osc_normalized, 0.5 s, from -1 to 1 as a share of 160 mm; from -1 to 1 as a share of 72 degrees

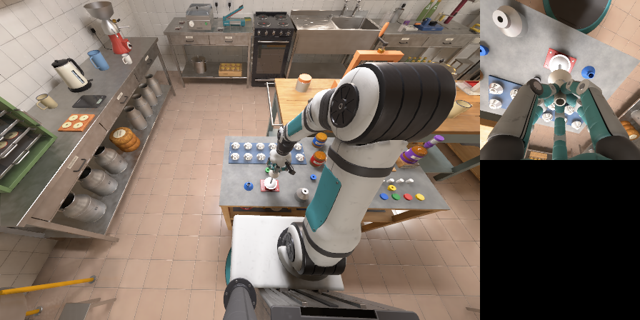R 444 15 214, 0 0 -100, 53 85 0, 15, tips 0 -15 146, 15 -5 145, 9 13 146, -9 12 146, -15 -5 146. Base. Camera 12 189 929, 55 2 -83, 3 -100 0

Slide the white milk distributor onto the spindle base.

[0.007, -0.002, -0.370, 0.000, -0.005, 0.000, 1.00, 0.000, -0.002, 0.006, 0.000, 0.000, 0.000, 0.000, 0.000, 0.000, 0.002, 0.008, 0.004, 0.000, 0.000, 0.000, 0.000, 0.000, 0.000]
